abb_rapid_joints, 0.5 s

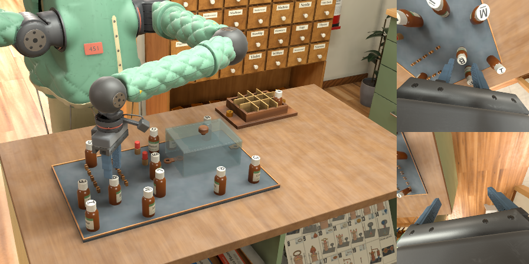R joints 0 111 10 107 113 -93 19, 598 -620 284, 0 0 -100, 0 -100 0, 110. L joints 96 0 -90 76 94 -91 -65, 777 -278 117, 2 0 -100, 63 -78 2, 40. Torso joints 528. Base. Camera 1794 -727 861, -71 50 -50, 56 83 4
T_ROB_R: MoveAbsJ [0.0,110.8,10.4,106.8,112.6,-93.1,19.4], vmax, fine, tool0;
T_ROB_R: g_MoveTo 110.0;
T_ROB_L: MoveAbsJ [96.0,0.0,-89.8,76.0,94.4,-90.7,-65.2], vmax, fine, tool0;
T_ROB_L: g_MoveTo 40.4;
Set_torso [528.5];
Set_base [0.0,0.0,0.0];

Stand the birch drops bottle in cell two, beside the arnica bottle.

T_ROB_L: MoveAbsJ [94.8,0.1,-91.3,76.5,93.6,-89.0,-65.0], vmax, fine, tool0;
